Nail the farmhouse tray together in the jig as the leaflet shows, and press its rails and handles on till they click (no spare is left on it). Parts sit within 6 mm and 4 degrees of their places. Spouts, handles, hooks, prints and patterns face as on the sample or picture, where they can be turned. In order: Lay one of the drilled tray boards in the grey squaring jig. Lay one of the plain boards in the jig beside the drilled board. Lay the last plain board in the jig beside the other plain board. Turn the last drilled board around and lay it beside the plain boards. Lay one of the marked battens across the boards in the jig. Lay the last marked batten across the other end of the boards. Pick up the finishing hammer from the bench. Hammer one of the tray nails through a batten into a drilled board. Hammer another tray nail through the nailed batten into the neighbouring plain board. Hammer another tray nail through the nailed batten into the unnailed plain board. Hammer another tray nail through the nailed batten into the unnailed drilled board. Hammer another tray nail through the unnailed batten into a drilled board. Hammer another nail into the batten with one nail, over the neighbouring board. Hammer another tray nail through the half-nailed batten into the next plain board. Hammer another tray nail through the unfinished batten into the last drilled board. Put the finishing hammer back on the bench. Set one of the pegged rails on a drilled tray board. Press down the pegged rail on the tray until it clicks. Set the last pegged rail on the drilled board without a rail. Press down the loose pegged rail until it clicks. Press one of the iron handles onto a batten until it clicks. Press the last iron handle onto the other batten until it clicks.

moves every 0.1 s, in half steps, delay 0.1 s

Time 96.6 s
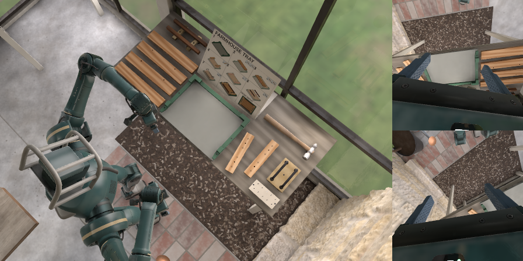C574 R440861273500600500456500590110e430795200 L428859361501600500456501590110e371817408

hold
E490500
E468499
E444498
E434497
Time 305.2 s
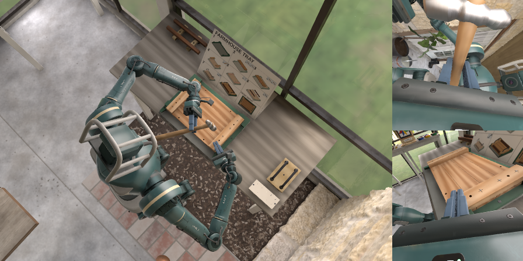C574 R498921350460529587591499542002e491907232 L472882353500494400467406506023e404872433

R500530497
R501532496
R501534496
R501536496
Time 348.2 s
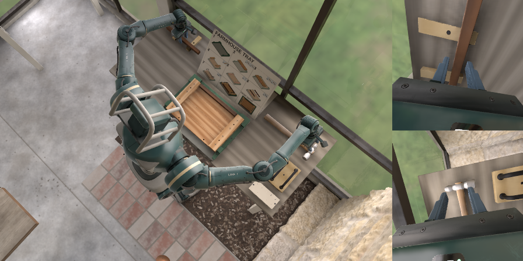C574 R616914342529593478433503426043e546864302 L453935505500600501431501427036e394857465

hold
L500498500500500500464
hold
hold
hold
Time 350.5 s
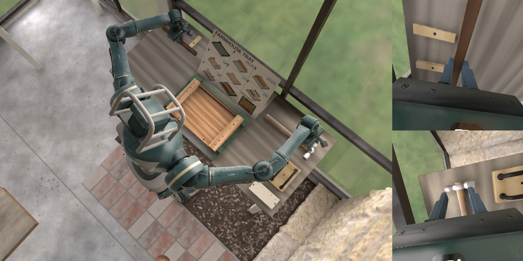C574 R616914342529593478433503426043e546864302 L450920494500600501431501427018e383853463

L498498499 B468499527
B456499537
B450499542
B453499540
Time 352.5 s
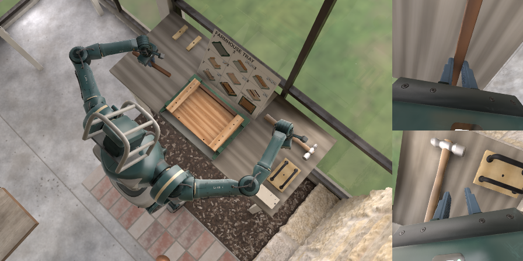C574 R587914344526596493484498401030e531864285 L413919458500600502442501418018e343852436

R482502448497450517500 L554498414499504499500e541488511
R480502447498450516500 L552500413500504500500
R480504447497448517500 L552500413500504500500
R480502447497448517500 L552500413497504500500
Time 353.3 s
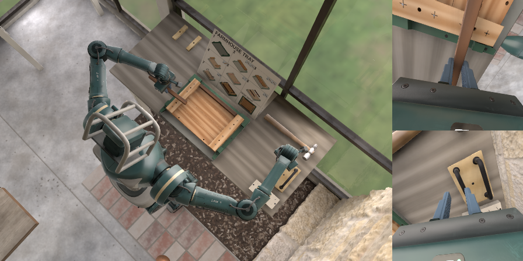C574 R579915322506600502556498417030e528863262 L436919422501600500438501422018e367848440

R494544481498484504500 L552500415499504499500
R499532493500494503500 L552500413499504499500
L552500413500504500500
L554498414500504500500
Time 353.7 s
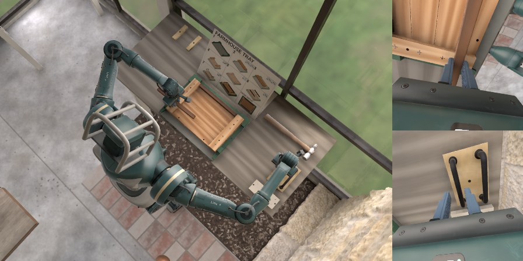C574 R576922316500600502572501431030e527864259 L448919403501600500435501424018e387847438

L554500414500504500500
L552500413499504499500e589498458
L549504418499504499500e581498454
R500502500 L536520442
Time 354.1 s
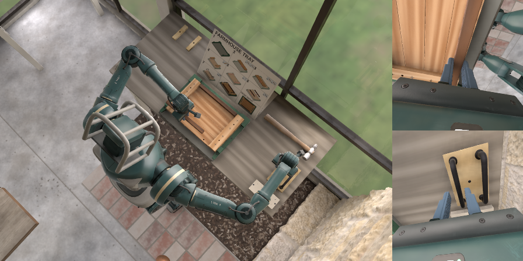C574 R577922316499600502572502431030e527864259 L461919381501600500433501426018e408846430

L521534467
L507526488
hold
L500500500
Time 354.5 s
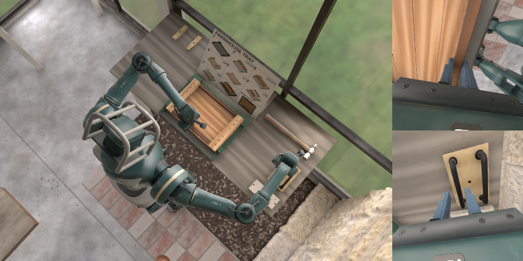C574 R577922316499600502572502431030e527864259 L466924372501600500432501427018e417849425

hold
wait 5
R501500501 L501500501
hold
hold
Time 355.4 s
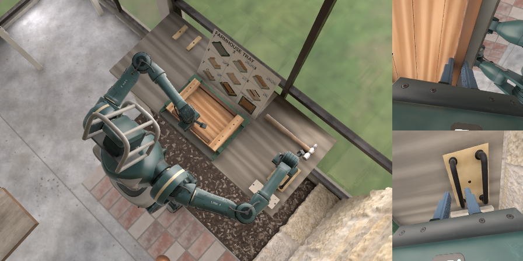C574 R577922316499600502572502431030e527864259 L467924373502600500432501427018e417849425

hold
L499510499500502500500
L500522497
L500522497
L501516499
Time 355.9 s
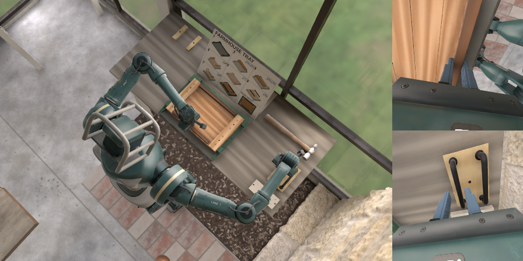C574 R577922316499600502572502431030e527864260 L467927372502600500431501427018e417851425

L500514500
L500516500
L500512500
hold
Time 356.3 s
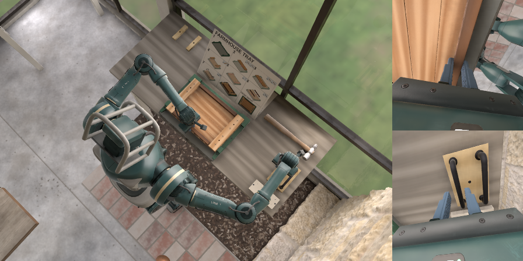C574 R577922316499600502572502431030e527864260 L467930372501600500431501427018e418853424

hold
R500500500
L500500500500500500510
L500500500500500500508
hold
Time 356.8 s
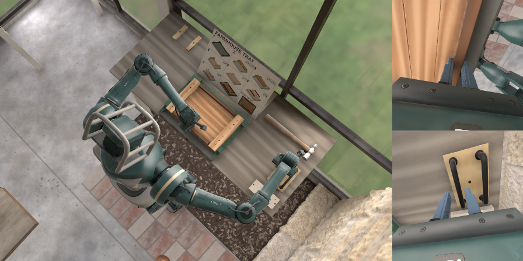C574 R577922316499600502572502431030e527864260 L467930372501600499431500427018e418853424

hold
L500496500
L499482501
L499472501
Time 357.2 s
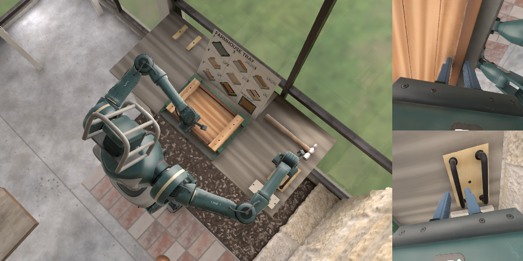C574 R577922316499600502572502431030e527864260 L467930372501600499431500427026e418853424

L500480500
hold
hold
L500500500500500500474
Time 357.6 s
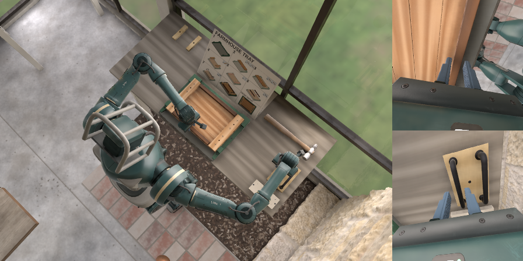C574 R577922316499600502572502431030e527864260 L466926372501600499431501427026e417851425

hold
hold
hold
hold
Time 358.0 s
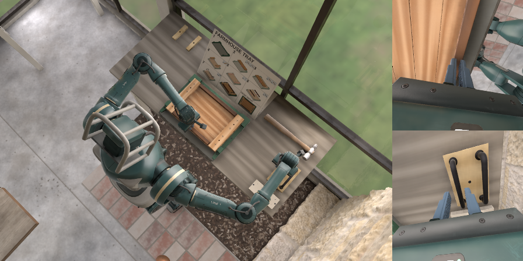C574 R577922316499600502572502431030e527864260 L467926372501600499431501427003e417851425

hold
hold
L500508500
L500514500
L500518500
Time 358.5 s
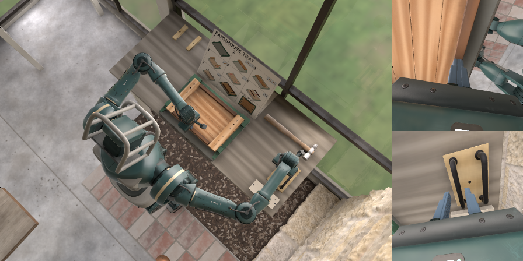C574 R577922316499600502572502431030e527864260 L467926372502600499431501427000e417851425

L500520500
L500528500
L500532500
L500534500
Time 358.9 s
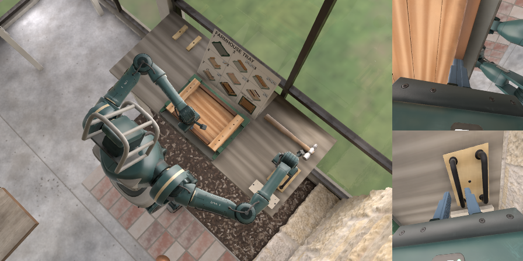C574 R577922316500600502572502431030e527864260 L467928372502600500431501427000e418852425

L499530501
L499512501
L500496500500500500526
L500492500
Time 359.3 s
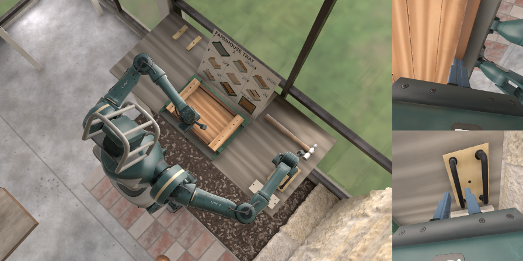C574 R577923316499600502572502431030e527865260 L467928372501600500431500427000e418852425

L499492499499500499500
hold
hold
hold
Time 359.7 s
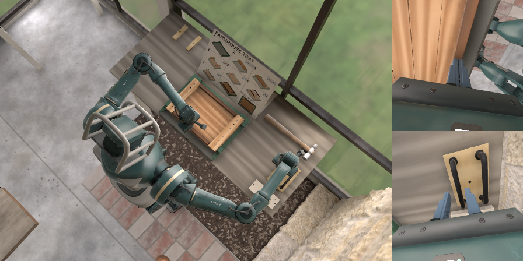C574 R577922316499600502572502431030e527865260 L466927372502600499431501427005e417851425

hold
hold
L501502501
L501516501
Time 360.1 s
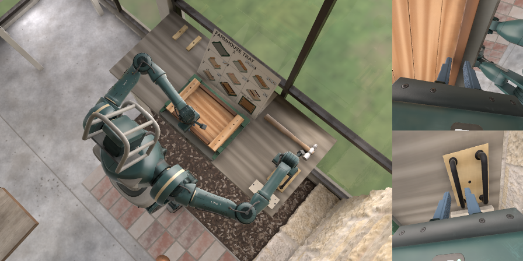C574 R577922316499600502572502431030e527864260 L466927372502600499431501427026e417851425

L500528500
L499520499
hold
L500500500
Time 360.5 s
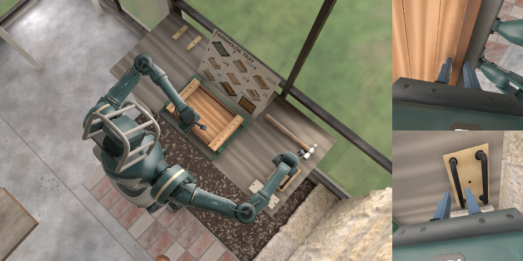C574 R577922316499600502572502431030e527864260 L466931372501600499431500427026e418853425

L500500500500500500474
hold
hold
hold
hold
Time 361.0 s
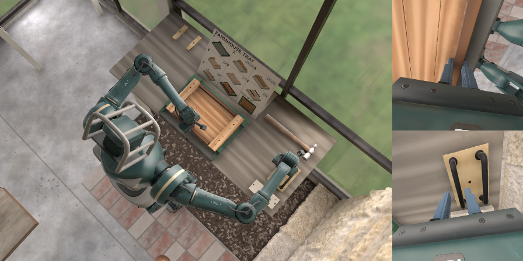C574 R577922316499600502572502431030e527864260 L466931372502600499431501427018e418853425

hold
L500494500
L500490500
L500488500
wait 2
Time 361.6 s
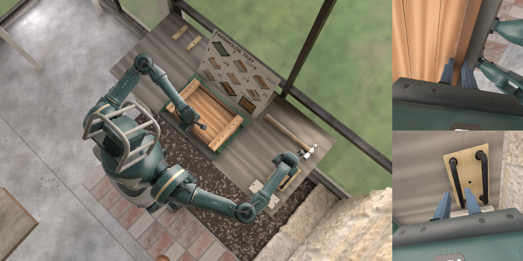C574 R577922316499600502572502431030e527864260 L466930372501600498431499427018e417853425

hold
hold
R500516497 L500502500
R502532496499502499500 L500508500
R502540496
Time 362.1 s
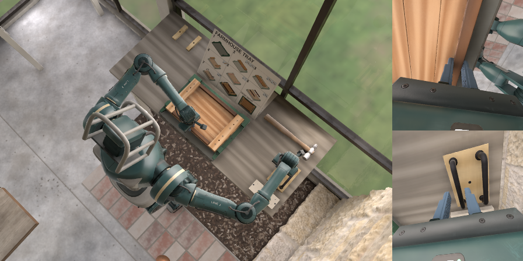C574 R577923316499600502572502431030e527865259 L466930372501600499431500427018e417853425

R501534499500500500500
R500520500 L501500501
R500506500
hold
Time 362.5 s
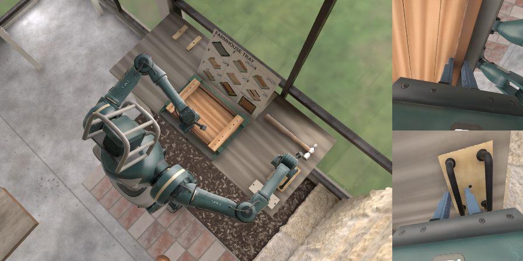C574 R577930315500600502572501430030e527867260 L466931372502600499431501427018e418853425

R500500500500500500469 L501500501500502500526
hold
hold
hold
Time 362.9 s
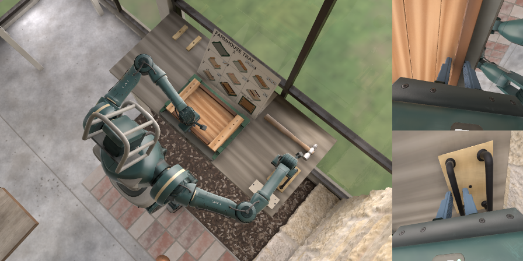C574 R577930315500600502572501430018e527867260 L467931372502600500431501428031e418853425

hold
hold
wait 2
R500484500 L496470501
R500462500 L490442510500498500500
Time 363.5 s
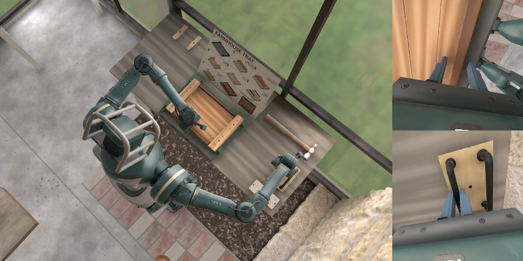C574 R577930315500600502572502430011e527867260 L467931372502600499431501428044e417853425

R499432501 L466440531e455460525
R493416507 L442456552500496500500e428462537
R467432529 L429472564500494500500e408474545
R439458552 L426480567
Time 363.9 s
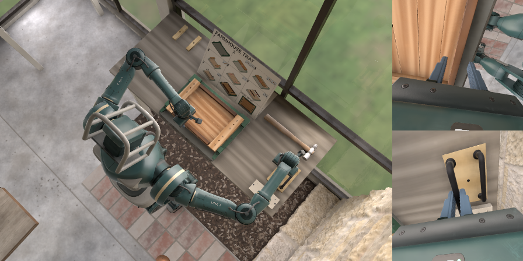C574 R577918316500600502572502430011e527864259 L460919379502600500432501427044e408846430

R424480566 L426480570500496503500
R417494570 L423482570500494503500
R414500569 L424482568501494501500
R417500570e510498534 L426482567500496500500
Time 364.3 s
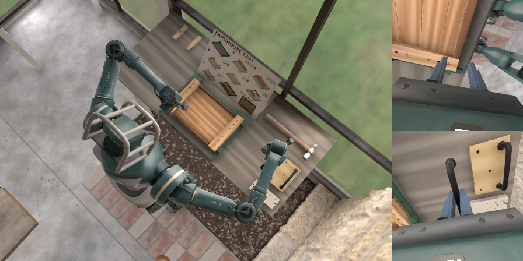C574 R561912329500600501572501430011e527863261 L443915394502600499435501424044e384844438

R417502570e511496541 L424482568500496500500
R416500571500498500500 L426482570501494501500
R417498570 L424482568e390510482
R419498568 L426482570501496501500e389514475
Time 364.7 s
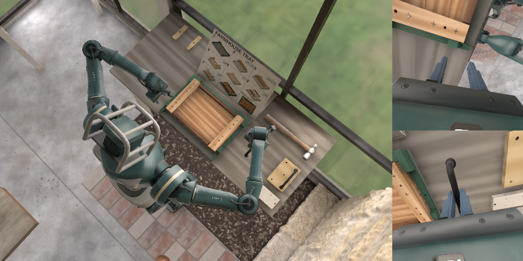C574 R542912344500600501572501431011e530863270 L426911409502600500438501421044e358846439

R419500568 L426482570501494501500e396520468
R417500570 L426482570501494501500
R417500570 L426482570501494501500
R417500570 L424482568
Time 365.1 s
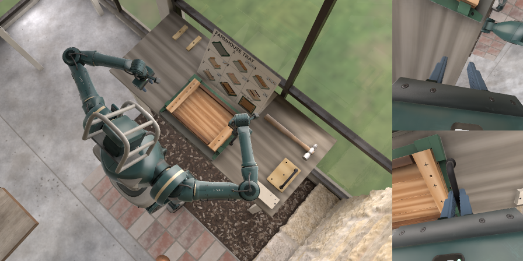C574 R527912357500600500572500431011e531864285 L411907422502600500441501420044e335850432

R417500570 L426482570500496500500
R417498570 L429482567501494501500
R417498570 L439484557
R417498570500498500500 L453488544501498501500
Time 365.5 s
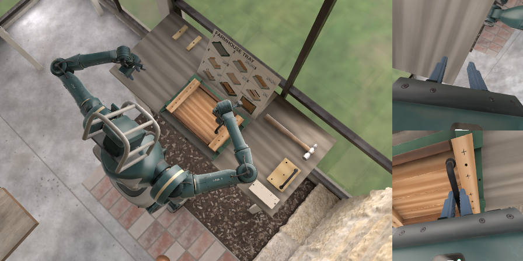C574 R506912374499600500572500431011e529865303 L393903439501600501444501417044e320856423

R417500570 L474494525500498500500
R417500570
R420498570
R419498568
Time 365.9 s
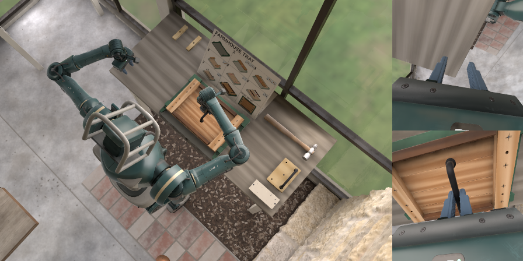C574 R490912387499600499573500432011e521866323 L386901445501600501445501416044e316858419

R417500570
R417500570
R417500570
R422502565
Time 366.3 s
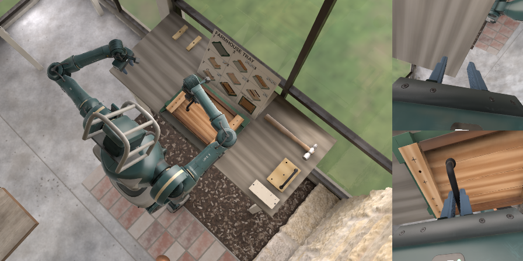C574 R470912405499600499573500432011e507865341 L386901444501600501445501416044e316858420

R439516549
R462528530
R485522514
hold
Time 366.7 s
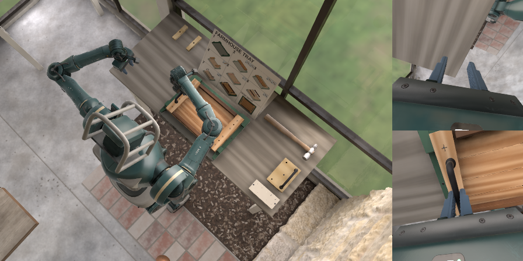C574 R457915415499600499573500432011e493866351 L386902445501600501445501416044e316858420

R500500500
hold
hold
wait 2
R499510501
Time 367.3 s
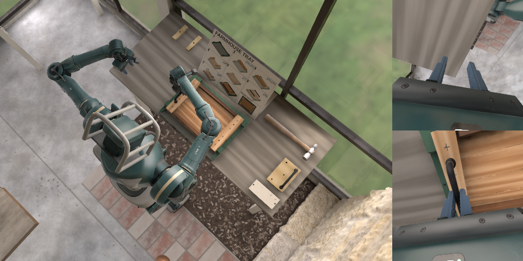C574 R456917416499600499573500432011e493866352 L386901444501600501445501416044e316858420

R499520501499498499500
R499520501
R500516500
R500518500
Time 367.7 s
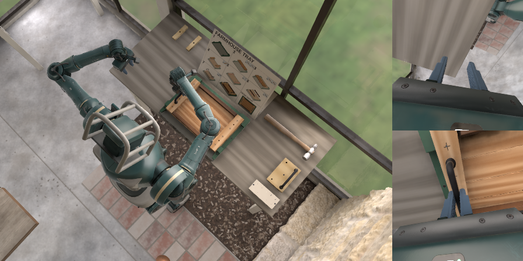C574 R455921417500600498574499432011e492868352 L386901444501600501445501416044e316858420

R500522500
R500522500
R500528500
R501530499
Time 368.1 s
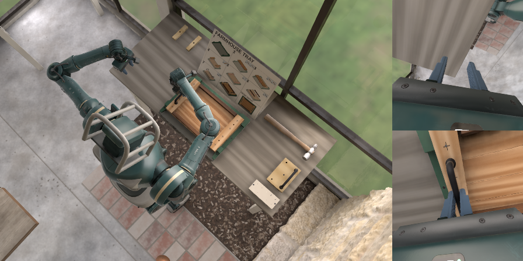C574 R455923417500600499573500432011e492869352 L386901444501600501445501416044e316858420

hold
hold
hold
R500516500
R500508500500500500500
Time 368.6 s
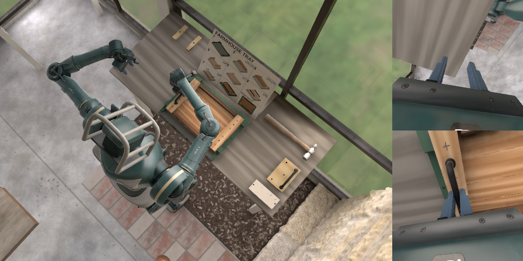C574 R455923417500600499574500432011e492869352 L386901444501600501445501416044e316858420

R500498500
R500490500
R500488500
R500488500
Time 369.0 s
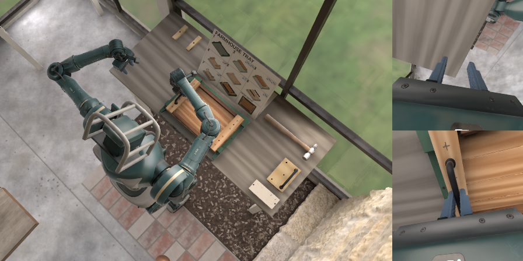C574 R455922417500600499573500432011e492869352 L386902445501600501445501416044e316858420

hold
hold
hold
R500502500
R500508500499500499519
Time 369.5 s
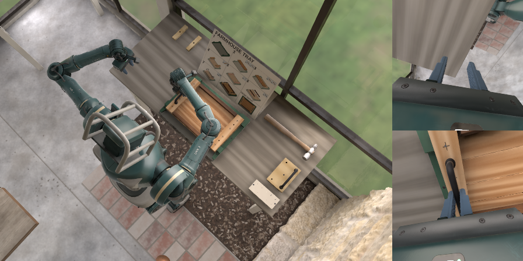C574 R456922417500600500573500432011e493868352 L386901445501600501445501416044e316858420

hold
hold
hold
hold
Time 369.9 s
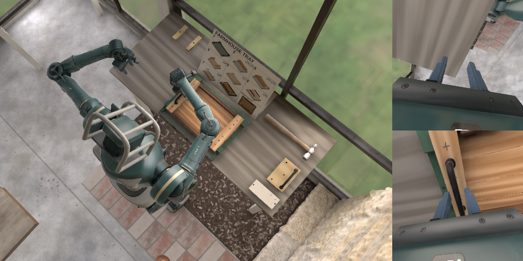C574 R455923417500600499573499432030e492869352 L386901444501600501445501416044e316858420

hold
R503468497
R512440489
R539448466
R567474443
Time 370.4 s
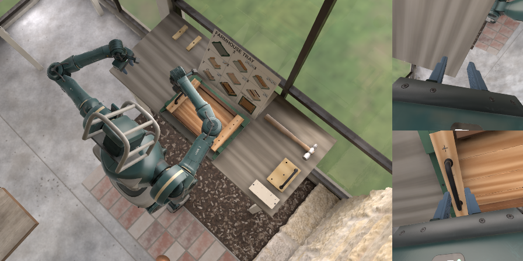C574 R457916416500600499574499432030e494865351 L386901444501600501445501416044e316858420

R584490432
R584500429
R583502428
R584502429
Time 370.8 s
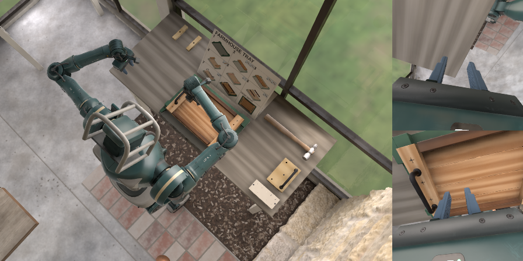C574 R473913402500600500574499432030e510864338 L386901444501600501445501416044e316858420

R584502429
R584504429500502500500
R584502429
R584502429
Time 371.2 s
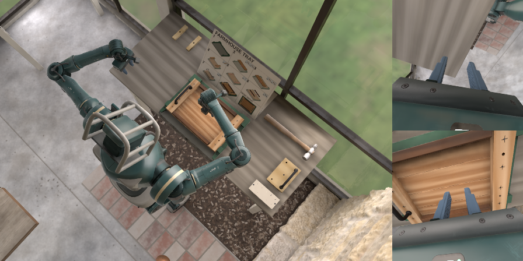C574 R492913386501600500573500432030e523865319 L386901444501600501445501416044e316858420

R584502429499500501500
R584502429
R583502430
R584502429
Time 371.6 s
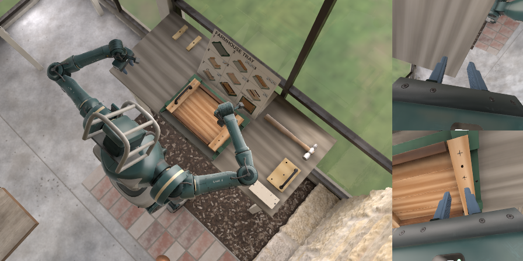C574 R512913368500600500573500432030e530865298 L386901444501600501445501416044e316858420

R584502429
R584502429500502500500
R584502429
R584502429
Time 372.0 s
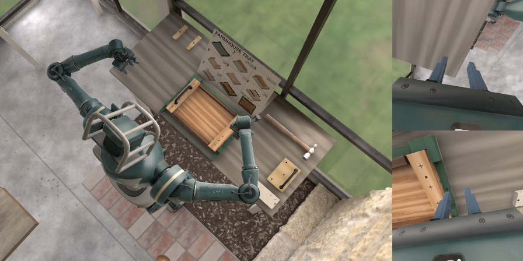C574 R531914353500600501572501431030e531865280 L386901444501600501445501416044e316858420

R584502429
R584502429
R584502429
R584502429
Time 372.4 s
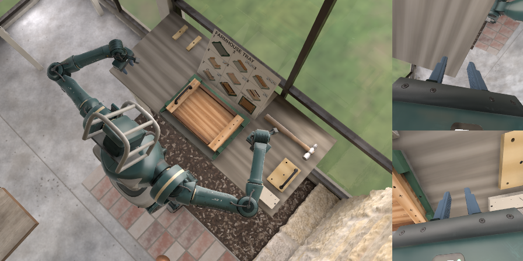C574 R550914337500600501572501431030e529864266 L386901444501600501445501416044e316858420

R584502429500502500500
R583500430
R583500430
R583502428
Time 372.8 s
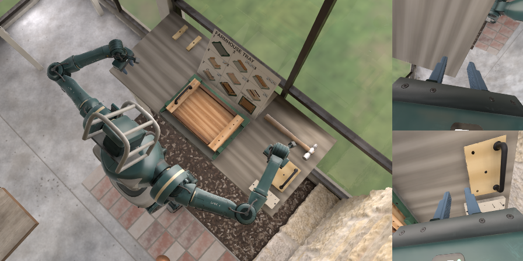C574 R568914322500600502572502430030e527863259 L386901444501600501445501416044e316858420

R583506428
R578514435e504498510
R555532454e505498511
R529546475e503510509
